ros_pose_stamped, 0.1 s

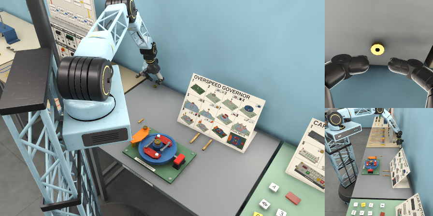R 422 767 49, 14 11 -98, -64 77 -1, 27, tips 0 -26 158, 30 125 157, 0 24 160, -30 125 157. Base. Camera 132 -741 1151, 17 73 -66, 97 -22 0
pose: {position: {x: 0.4220, y: 0.7668, z: 0.0486}, orientation: {x: -0.340, y: 0.936, z: 0.028, w: 0.085}}
gripper: {position: 0.0267}
thumb: {thumb_x: 0.0000, thumb_y: -0.0264, thumb_z: 0.1580}
index: {index_x: 0.0303, index_y: 0.1246, index_z: 0.1571}
middle: {middle_x: 0.0000, middle_y: 0.0237, middle_z: 0.1601}
ring: {ring_x: -0.0303, ring_y: 0.1248, ring_z: 0.1569}
base: {forward: 0.0000, left: 0.0000, turn_left: 0.000}

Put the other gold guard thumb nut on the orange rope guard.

pose: {position: {x: 0.4232, y: 0.7664, z: 0.0362}, orientation: {x: -0.340, y: 0.936, z: 0.028, w: 0.085}}
gripper: {position: 0.0270}
thumb: {thumb_x: 0.0000, thumb_y: -0.0262, thumb_z: 0.1580}
index: {index_x: 0.0303, index_y: 0.1252, index_z: 0.1568}
middle: {middle_x: 0.0000, middle_y: 0.0239, middle_z: 0.1597}
ring: {ring_x: -0.0303, ring_y: 0.1246, ring_z: 0.1576}
